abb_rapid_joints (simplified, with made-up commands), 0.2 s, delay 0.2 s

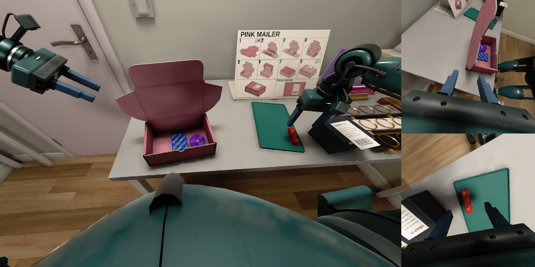R joints 97 87 -93 113 -88 93 -136, 365 -427 85, 1 0 -100, 32 95 1, 74. L joints 104 61 -94 88 137 -76 -63, 490 225 210, 2 -72 -70, -100 -3 0, 45. Torso joints 295. Base. Head -10 49. Camera 106 -14 419, 64 -12 -76, -18 -98 0
T_ROB_R: MoveAbsJ [97.1,87.4,-92.9,112.7,-88.2,93.1,-135.9], v10, fine, tool0;
T_ROB_R: g_MoveTo 73.8;
T_ROB_L: MoveAbsJ [103.9,61.2,-94.0,87.8,137.0,-76.5,-63.4], v10, fine, tool0;
T_ROB_L: g_MoveTo 44.9;
Set_torso [294.5];
Set_base [0.0,0.0,0.0];
Set_head [-10.4,49.4];

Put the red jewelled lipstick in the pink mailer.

T_ROB_R: MoveAbsJ [95.1,87.4,-94.1,112.3,-89.6,90.6,-136.8], v40, fine, tool0;
Set_base [-0.1,0.0,0.0];
